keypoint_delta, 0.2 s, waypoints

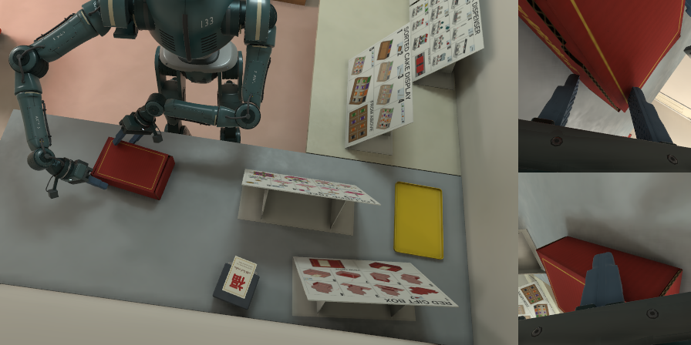R -435 1248 406, 68 71 -15, -70 70 13, 0. L -383 1240 570, -63 71 -33, -62 -71 -33, 56. Base. Camera 1313, 7 93 35, 100 -8 0

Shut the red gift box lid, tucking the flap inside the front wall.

R499499499504498500498504501 L500512499503503500497497496 B500500500
